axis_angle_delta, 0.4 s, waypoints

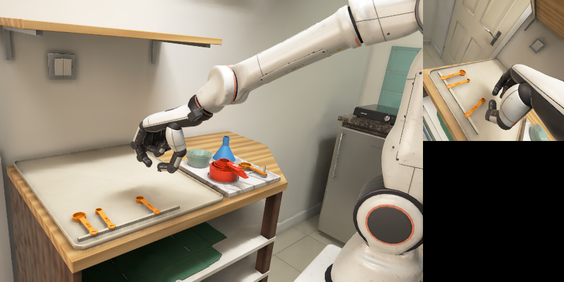R 579 127 996, 14 3 -99, 95 28 14, 5, tips 25 48 154, 26 85 157, 9 61 105, -14 57 94, -31 56 85. Base. Camera -15 648 1328, 60 -75 -30, -76 -64 9

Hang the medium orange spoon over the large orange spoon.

position: 0.4 4.4 0.1; rotation: 0.01 0.00 -1.00 25.5; thumb: 0.0 0.0 0.0; index: 0.0 0.0 0.0; middle: 0.0 0.0 0.0; ring: 0.0 0.0 0.0; little: 0.1 0.0 0.0
base: 0.0 0.0 0.0
